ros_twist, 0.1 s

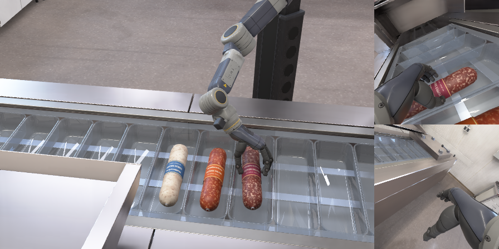R 429 -317 1147, 9 13 -99, 91 -42 3, 96, tips 15 -12 123, 21 106 124, 4 106 125, -13 107 122, -28 104 102. L 547 568 868, 17 27 -95, 71 -70 -7, 54, tips 15 -15 124, 21 -87 125, 4 -81 125, -13 -86 122, -27 -84 109. Camera 1350 1362 1811, -48 -67 -57, -81 59 -1

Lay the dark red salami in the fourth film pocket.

right_twist: {linear: {x: 0.000, y: 0.000, z: 0.000}, angular: {x: 0.00, y: 0.00, z: 0.00}}
right_gripper: {position: 0.096}
right_thumb: {thumb_x: 0.000, thumb_y: 0.000, thumb_z: 0.000}
right_index: {index_x: 0.000, index_y: 0.000, index_z: 0.000}
right_middle: {middle_x: 0.000, middle_y: 0.000, middle_z: 0.000}
right_ring: {ring_x: 0.000, ring_y: 0.000, ring_z: 0.000}
right_little: {little_x: 0.000, little_y: 0.000, little_z: 0.000}
left_twist: {linear: {x: -0.004, y: -0.006, z: 0.111}, angular: {x: 0.00, y: 0.00, z: 0.00}}
left_gripper: {position: 0.083}
left_thumb: {thumb_x: 0.002, thumb_y: 0.010, thumb_z: 0.008}
left_index: {index_x: 0.001, index_y: 0.017, index_z: 0.005}
left_middle: {middle_x: 0.001, middle_y: -0.032, middle_z: -0.001}
left_ring: {ring_x: 0.000, ring_y: 0.000, ring_z: 0.000}
left_little: {little_x: 0.000, little_y: 0.000, little_z: 0.000}
